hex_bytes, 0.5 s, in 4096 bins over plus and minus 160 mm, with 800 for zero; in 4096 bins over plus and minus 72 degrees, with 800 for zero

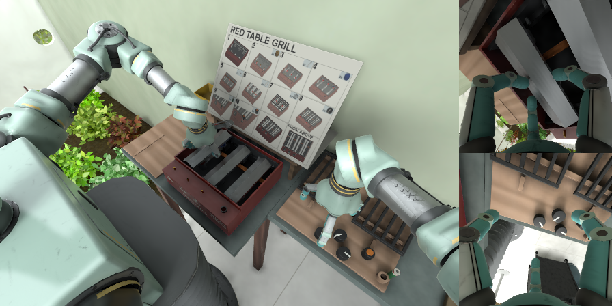R 211 575 256, 0 100 0, 61 0 -79, 127, tips 0 -72 146, 62 36 146, -62 36 147. L -117 588 529, 2 95 32, 67 23 -71, 44, tips 0 38 139, 17 -10 130, -24 -22 134. Base. Camera 676, -5 77 64, 100 7 0

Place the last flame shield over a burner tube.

80080080080080080019E8008008008008008008008008007E0821883800800800CBF800800800800800800800800800800800800
